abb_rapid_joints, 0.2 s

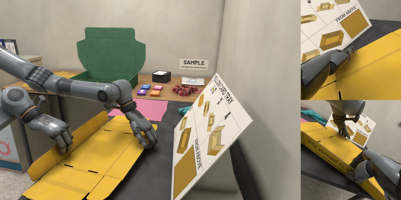R joints 10 12 -55 113 -30 -94 79, 473 -14 43, 20 5 -98, 90 -40 17, 0, tips 16 39 123, 24 53 124, 6 53 124, -13 52 121. L joints 52 10 -32 54 39 -60 11, 719 22 12, -14 -10 -99, -91 41 8, 0, tips 67 -95 79, 27 -82 105, 6 -85 111, -16 -79 106. Torso joints 632. Base. Camera 721 -630 444, 7 93 -35, 100 -7 1
T_ROB_R: MoveAbsJ [10.1,12.4,-55.2,113.1,-30.2,-93.7,79.5], vmax, fine, tool0;
T_ROB_R: g_MoveTo 0.0;
T_ROB_R: Set_thumb [16.4,39.4,123.4];
T_ROB_R: Set_index [24.1,53.3,124.1];
T_ROB_R: Set_middle [5.6,53.0,124.1];
T_ROB_R: Set_ring [-13.0,52.3,120.7];
T_ROB_L: MoveAbsJ [52.2,10.2,-32.4,53.5,39.2,-59.8,10.7], vmax, fine, tool0;
T_ROB_L: g_MoveTo 0.0;
T_ROB_L: Set_thumb [66.6,-94.9,79.4];
T_ROB_L: Set_index [27.3,-81.5,104.8];
T_ROB_L: Set_middle [5.6,-85.2,111.2];
T_ROB_L: Set_ring [-15.8,-78.9,105.9];
Set_torso [632.4];
Set_base [0.0,0.0,0.0];

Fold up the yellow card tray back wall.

T_ROB_R: MoveAbsJ [12.2,10.9,-55.8,110.4,-30.3,-96.4,77.7], vmax, fine, tool0;
T_ROB_R: Set_thumb [20.6,65.8,111.5];
T_ROB_R: Set_index [23.0,39.0,117.4];
T_ROB_R: Set_middle [5.6,46.1,120.9];
T_ROB_R: Set_ring [-13.1,48.8,119.1];
T_ROB_L: MoveAbsJ [52.0,10.3,-32.4,53.8,39.1,-59.9,10.8], vmax, fine, tool0;
T_ROB_L: Set_thumb [66.4,-95.2,79.3];
T_ROB_L: Set_index [27.2,-81.8,105.2];
T_ROB_L: Set_middle [5.6,-85.1,111.2];
T_ROB_L: Set_ring [-15.9,-79.0,105.1];
